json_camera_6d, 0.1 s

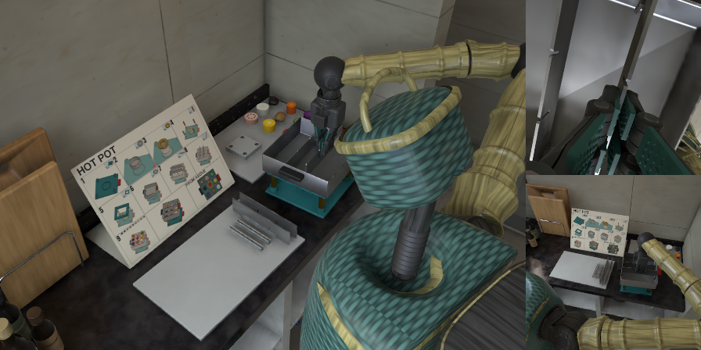R 173 -81 1504, 1 74 67, 83 37 -42, 3. Base. Camera 1121, -1 -74 -67
{"arm": {"position": [0.173, -0.081, 1.504], "rotation": [0.554, -0.560, 0.616, 0.832, 0.367, -0.416], "gripper": 0.003}, "base": [0.000, 0.000, 0.000]}

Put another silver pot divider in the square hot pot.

{"arm": {"position": [0.173, -0.077, 1.508], "rotation": [0.551, -0.563, 0.616, 0.834, 0.366, -0.412], "gripper": 0.000}, "base": [0.000, 0.000, 0.000]}
